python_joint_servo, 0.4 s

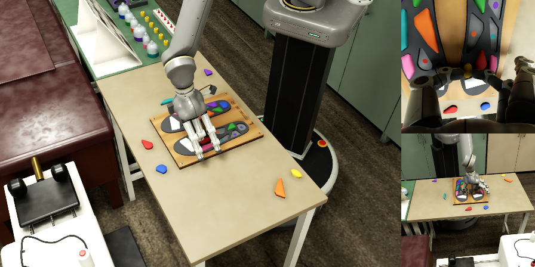R joints 20 49 0 108 8 34 -102, 530 -131 29, -3 16 -99, 53 84 12, 14, tips 0 -21 158, 30 106 171, 0 17 161, -30 106 170. Torso joints 819. Base. Camera 1302 375 986, -59 -37 -72, -52 85 -1
arm.servo_j([0.346, 0.857, -0.004, 1.880, 0.141, 0.588, -1.772])
arm.gripper.move(0.014)
arm.move_thumb(0.000, -0.021, 0.158)
arm.move_index(0.030, 0.106, 0.171)
arm.move_middle(0.000, 0.017, 0.161)
arm.move_ring(-0.030, 0.106, 0.170)
torso.move(0.819)
base.move(0.000, 0.000, 0.000)

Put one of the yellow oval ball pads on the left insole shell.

arm.servo_j([0.385, 0.869, 0.027, 1.880, 0.160, 0.565, -1.800])
arm.gripper.move(0.000)
arm.move_thumb(0.000, -0.018, 0.157)
arm.move_index(0.030, 0.107, 0.171)
arm.move_middle(0.000, 0.013, 0.159)
arm.move_ring(-0.030, 0.106, 0.171)
base.move(0.000, 0.000, 0.001)
